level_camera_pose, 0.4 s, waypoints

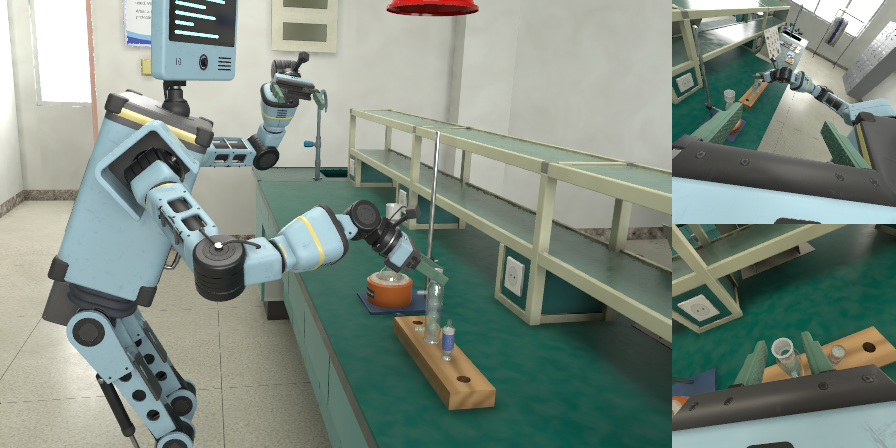R 232 406 1246, 84 54 2, 1 2 -100, 48. L -93 77 1726, 30 38 -88, -91 -15 -38, 110. Base. Camera 592, 1 24 97, 100 -3 0
R558602561584554502501502400048 L477519681530538412409485462110 B500500500

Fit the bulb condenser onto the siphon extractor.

R560603561584554502501502400048
